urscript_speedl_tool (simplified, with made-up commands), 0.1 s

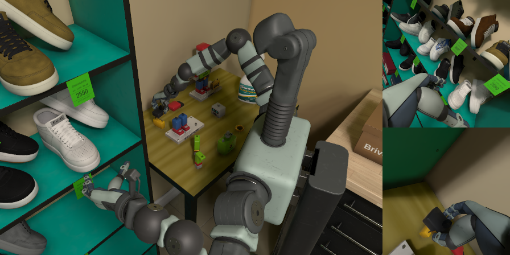R -129 857 1091, -1 100 0, -81 -1 59, 35, tips 12 16 104, 20 64 105, 4 64 105, -8 36 47. L -191 550 465, -16 12 98, 94 -30 19, 81, tips 13 10 103, 18 -89 104, 3 -89 105, -11 -90 102. Base. Camera 986, 1 66 75, 100 -1 0

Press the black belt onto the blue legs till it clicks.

right: speedl(in_tool([-0.097, -0.170, -0.055, 0.00, 0.02, 0.32]), a=5)
right: rq_move(190)
right: set_thumb([0.000, 0.000, 0.000])
right: set_index([0.000, 0.000, 0.000])
right: set_middle([0.000, 0.000, 0.000])
right: set_ring([0.000, 0.000, 0.000])
left: speedl(in_tool([0.000, 0.000, 0.000, 0.00, 0.00, 0.00]), a=5)
left: rq_move(0)
left: set_thumb([0.000, 0.000, 0.000])
left: set_index([0.000, 0.000, 0.000])
left: set_middle([0.000, 0.000, 0.000])
left: set_ring([0.000, 0.000, 0.000])
set_base([0.000, 0.000, 0.00])
